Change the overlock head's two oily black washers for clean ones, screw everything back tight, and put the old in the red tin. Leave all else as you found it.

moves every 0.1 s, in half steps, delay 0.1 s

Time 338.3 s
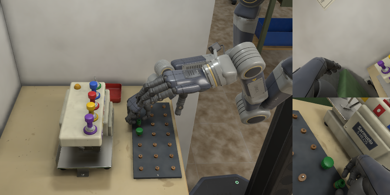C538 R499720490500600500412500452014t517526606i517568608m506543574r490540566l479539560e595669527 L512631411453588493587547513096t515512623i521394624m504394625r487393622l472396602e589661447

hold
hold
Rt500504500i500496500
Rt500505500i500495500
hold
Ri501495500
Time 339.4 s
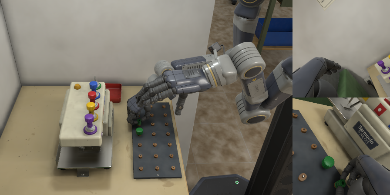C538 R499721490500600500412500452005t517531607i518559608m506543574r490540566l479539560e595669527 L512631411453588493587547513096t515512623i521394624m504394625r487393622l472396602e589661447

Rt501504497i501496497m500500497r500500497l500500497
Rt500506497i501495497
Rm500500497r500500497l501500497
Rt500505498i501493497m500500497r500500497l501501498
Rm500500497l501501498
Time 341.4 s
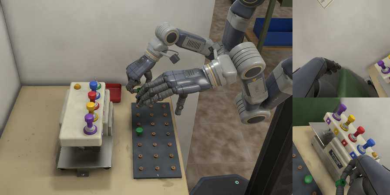C538 R498679491499600500412500452004t518533606i518559608m506545562r490543556l478542551e582667534 L512631411453588493587547513096t515512623i521394624m504394625r487393622l472396602e589661447

R462410503
R446426506
R430446507
R416470508
R408488509e438454508
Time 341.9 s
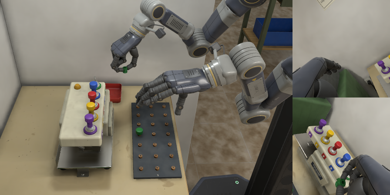C538 R480659492500600501413500452004t518533606i518559608m506545562r490543556l478542551e553654541 L512631411453588493587547513096t515512623i521394624m504394625r487393622l472396602e589661447

R408502509
R416512508
R434522507t499504498
R454528505
R476528502
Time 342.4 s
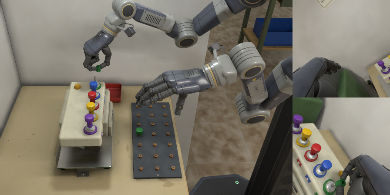C538 R459663494501600500413501451004t517533606i518559608m506545562r490543556l478542551e543646540 L512631411453588493587547513096t515512623i521394624m504394625r487393622l472396602e589661447

R492522501
R500514500
R502504500
hold
hold
R502502500
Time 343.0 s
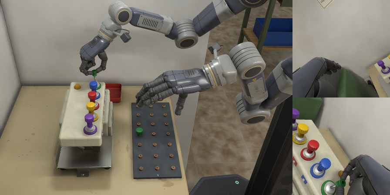C538 R458666494500600500413500452004t517533606i518559608m506545562r490543556l478542551e543646540 L512631411453588493587547513096t515512623i521394624m504394625r487393622l472396602e589661447

R502506500
R502508500
R504510500
R504516500
R502520500
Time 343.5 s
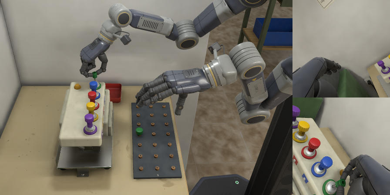C538 R458669494500600500413500452004t517533606i518559608m506545562r490543556l478542551e544648540 L512631411453588493587547513096t515512623i521394624m504394625r487393622l472396602e589661447

R502522500
R502522500
R502516500
R502508498t500503499i501494497
Rt500501499i500498499
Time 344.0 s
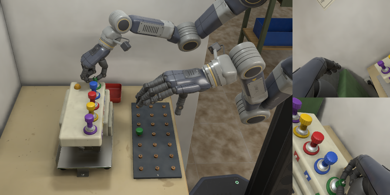C538 R458675494500600500412500452004t517533606i518559608m506545562r490543556l478542551e546649539 L512631411453588493587547513096t515512623i521394624m504394625r487393622l472396602e589661447

Rt500499500i500501500
Rt500498500i500502500
Rt500496502i500503500
Rt500495501i500504500
Rt500493501i499507500m500499505r500498504l501498504
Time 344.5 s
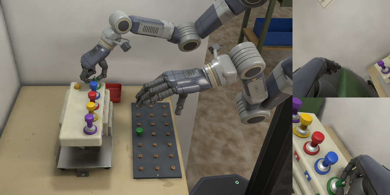C538 R458675494500600500413500452009t517529607i518563608m506545562r490543556l478542551e546649539 L512631411453588493587547513096t515512623i521394624m504394625r487393622l472396602e589661447

Rt500496499m500498507l500499503
Rm500499508r500498507l501498506
Rm500499507
Rm500500505r500500502l500500503
Rr500500502l500500502
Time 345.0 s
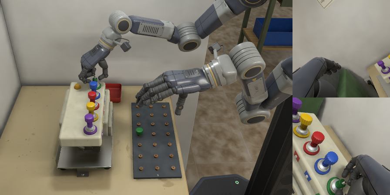C538 R458675494500600500412500452015t517525606i517568608m506543572r490541563l479539557e546649539 L512631411453588493587547513096t515512623i521394624m504394625r487393622l472396602e589661447

Rr500500502l500500502
hold
Rr500500502
Rt500497500i500504500l501500501
R502490500r500499501
R502478500
R502464500
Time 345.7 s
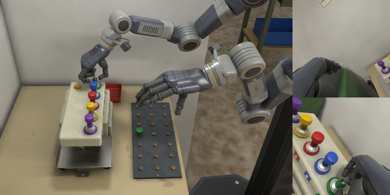C538 R458674494500600500412500452019t517523606i517571608m506543574r490541566l479539559e546649539 L512631411453588493587547513096t515512623i521394624m504394625r487393622l472396602e589661447

R504456500
R508456497
R514458495
R529470488e498496506
R547480481
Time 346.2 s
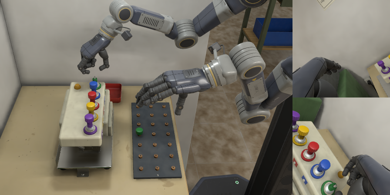C538 R460662493499600500412500452020t517522606i517572608m506543574r490540566l479539560e543646540 L512631411453588493587547513096t515512623i521394624m504394625r487393622l472396602e589661447

R566488473
R580494466
R587500462
R591506461500500498500
R586520464
